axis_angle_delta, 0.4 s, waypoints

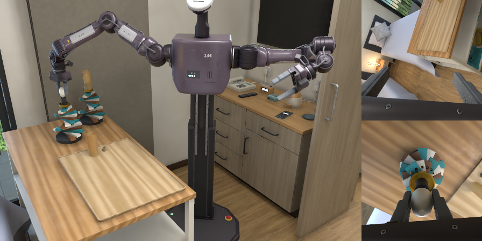R 18 -775 288, 0 0 -100, 24 97 0, 34. L 387 331 473, 20 -84 -50, -55 33 -77, 110. Base. Camera 1786 101 951, -91 -11 -41, -12 99 0

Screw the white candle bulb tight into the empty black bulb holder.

right position: 0.0 0.1 0.0; rotation: 0.00 0.00 -1.00 49.0; gripper: 3.1
left position: 0.0 0.1 0.0; rotation: -0.06 0.00 -1.00 0.5
base: 0.0 0.0 0.0
